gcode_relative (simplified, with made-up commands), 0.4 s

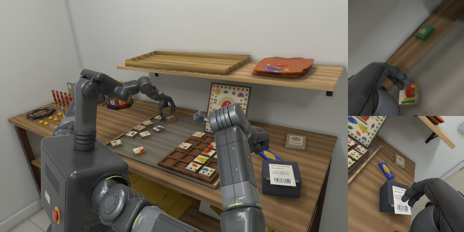R 449 -322 1010, 17 3 -99, 97 17 17, 54, tips 15 12 124, 24 81 126, 6 82 125, -10 40 66, -22 39 59. L 667 382 873, 3 1 -100, -100 -4 -3, 55, tips 15 -12 124, 23 -81 125, 7 -81 126, -10 -40 66, -22 -39 59. Base. Camera -107 -731 1450, 54 74 -40, 78 -62 -9

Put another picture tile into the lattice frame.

T1 G91 G1 X-0.1 Y0.3 Z0.2 A0.0 B0.0 C0.0 S53.8
T2 G91 G1 X4.3 Y72.6 Z-13.0 A-0.6 B1.2 C14.7 S54.7
